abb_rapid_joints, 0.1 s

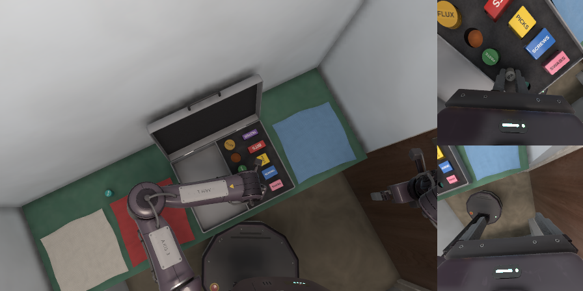R joints -6 133 18 120 -72 40 121, 388 -329 1134, 0 0 -100, 26 -97 0, 110. L joints 87 31 -107 112 -67 -20 145, 423 64 867, 19 -8 -98, -40 -92 0, 20. Torso joints 747. Base. Camera 335 175 2110, 18 0 -98, 2 -100 0
T_ROB_R: MoveAbsJ [-5.6,132.6,17.9,120.4,-72.5,40.4,121.1], vmax, fine, tool0;
T_ROB_R: g_MoveTo 110.0;
T_ROB_L: MoveAbsJ [87.1,30.7,-107.1,112.1,-66.6,-19.6,145.4], vmax, fine, tool0;
T_ROB_L: g_MoveTo 19.8;
Set_torso [747.4];
Set_base [0.0,0.0,0.0];

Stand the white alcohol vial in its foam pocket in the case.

T_ROB_L: MoveAbsJ [87.1,30.7,-107.1,112.0,-66.7,-19.5,145.4], vmax, fine, tool0;
T_ROB_L: g_MoveTo 34.8;
Set_base [-0.1,-0.1,0.0];
